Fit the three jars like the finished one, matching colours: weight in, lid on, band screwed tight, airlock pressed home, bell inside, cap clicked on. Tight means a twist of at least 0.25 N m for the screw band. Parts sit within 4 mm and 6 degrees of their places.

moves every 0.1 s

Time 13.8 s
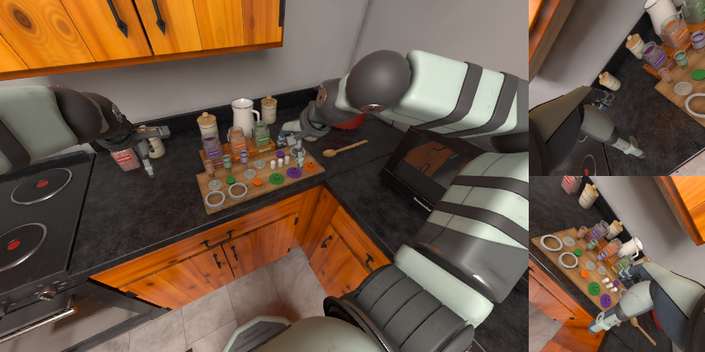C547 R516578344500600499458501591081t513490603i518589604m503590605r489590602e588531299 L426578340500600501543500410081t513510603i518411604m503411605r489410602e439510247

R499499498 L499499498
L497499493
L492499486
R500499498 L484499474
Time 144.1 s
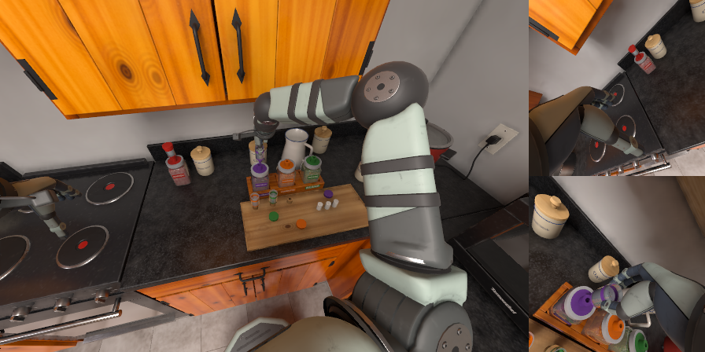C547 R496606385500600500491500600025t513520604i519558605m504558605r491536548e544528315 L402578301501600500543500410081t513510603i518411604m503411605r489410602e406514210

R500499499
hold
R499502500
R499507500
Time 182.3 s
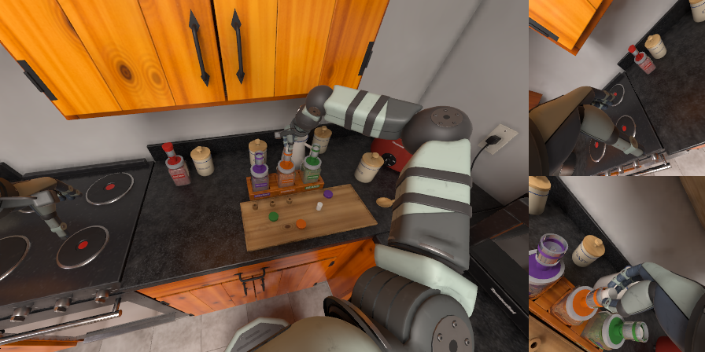C547 R523608390500600500484500599016t513525604i520554605m505554605r492536547e574545319 L402578301501600500543500410081t513510603i518411604m503411605r489410602e406514211

Rt500497500i500503500m500503500
hold
Rr500500501
Rr500499504
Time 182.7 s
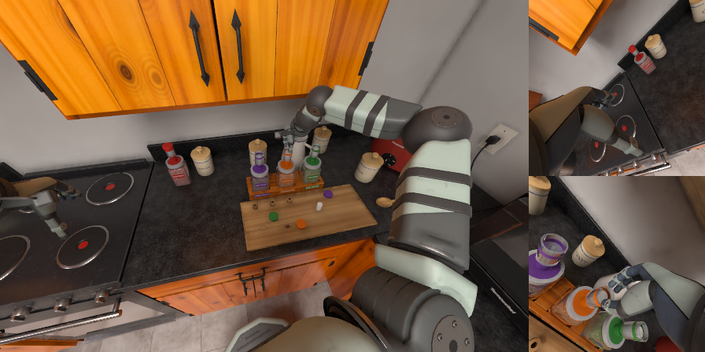C547 R523608390500600500484500599022t513522604i520556605m505557605r492536547e574545319 L402578301501600500543500410081t513510603i518411604m503411605r489410602e406514211

Ri500501500m500501500r500498505
Rr500498506
Rt500499500r500499505
R501497498t500497500i500503500m500502500
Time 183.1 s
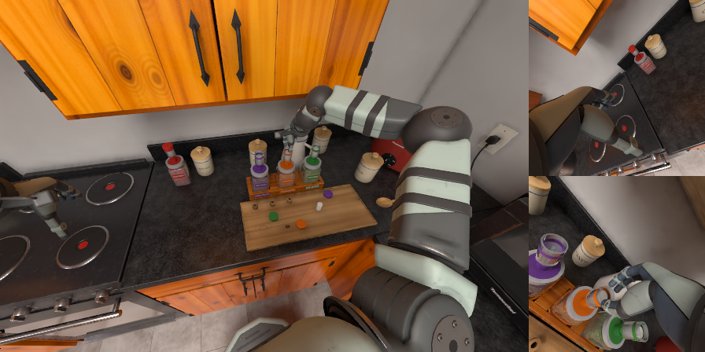C547 R523608390500600500484500599023t513522604i520557605m505557605r492534553e574545319 L402578301501600500543500410081t513510603i518411604m503411605r489410602e406514211

R503491496t500496500m500503500
R509488490
R521492479r500500501e525506489
R531501470t500498500i500502500m500502500
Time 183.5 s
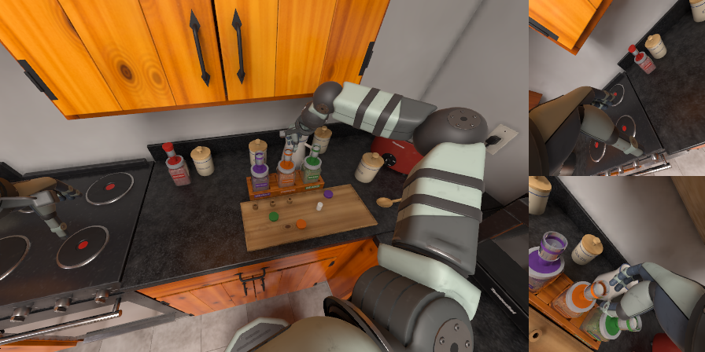C547 R526605387500600500484500599029t513518604i520560605m505560605r492534555e581546315 L402578301501600500543500410081t513510603i518411604m503411605r489410602e406514211

R534511468500501500500
R531522470
R525532476500501500500
R520539480
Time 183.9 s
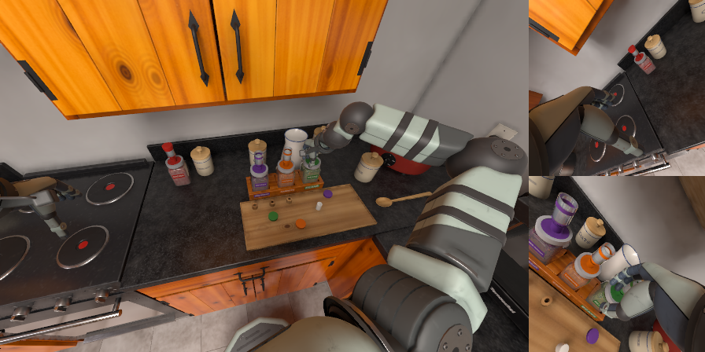C547 R541614374500600500486500599032t512517604i520562605m505562605r492534556e596555308 L402578301501600501543500410081t513510603i518411604m503411605r489410602e405514211

R519541481
R519541481500501500500
R520541480
R519540480
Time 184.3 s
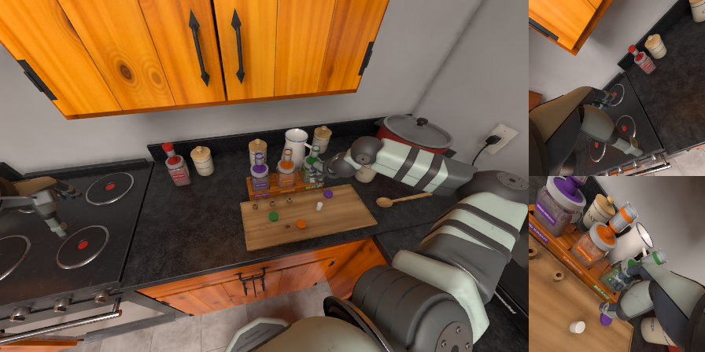C547 R550633365500600500487500599032t512517604i520562605m505562605r492534556e605569300 L402578301501600500543500410081t513510603i518411604m503411605r489410602e406514211

R518539481
R516535484500501500500
R510525489
R505515494
